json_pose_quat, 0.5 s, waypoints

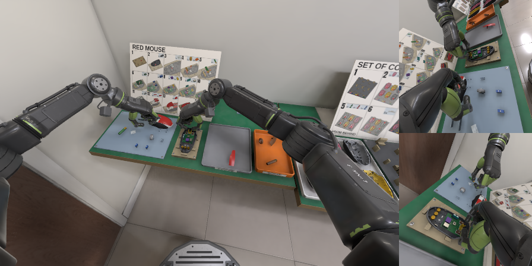R 558 41 36, -6 3 -100, 20 98 2, 7, tips 18 31 106, 18 63 108, 6 43 74, -10 40 66, -21 39 60. L 561 215 59, 1 0 -100, -33 94 -1, 7, tips 17 -31 107, 18 -63 108, 6 -43 74, -10 -40 66, -21 -39 59. Base. Head 0 48. Camera 103 1 522, 67 0 -74, 0 -100 0
{"right": {"position": [0.558, 0.041, 0.036], "rotation": [0.029, -0.099, -0.995, -0.010], "gripper": 0.007, "thumb": [0.018, 0.031, 0.106], "index": [0.018, 0.063, 0.108], "middle": [0.006, 0.043, 0.074], "ring": [-0.010, 0.040, 0.066], "little": [-0.021, 0.039, 0.060]}, "left": {"position": [0.561, 0.215, 0.059], "rotation": [0.004, -0.168, 0.986, -0.002], "gripper": 0.007, "thumb": [0.017, -0.031, 0.107], "index": [0.018, -0.063, 0.108], "middle": [0.006, -0.043, 0.074], "ring": [-0.010, -0.040, 0.066], "little": [-0.021, -0.039, 0.059]}, "base": [0.000, 0.000, 0.000], "head": [-0.002, 0.836]}

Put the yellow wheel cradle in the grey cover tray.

{"right": {"position": [0.559, 0.041, 0.023], "gripper": 0.008, "middle": [0.005, 0.043, 0.074]}, "left": {"thumb": [0.017, -0.030, 0.106], "ring": [-0.011, -0.040, 0.066]}, "head": [-0.005, 0.834]}
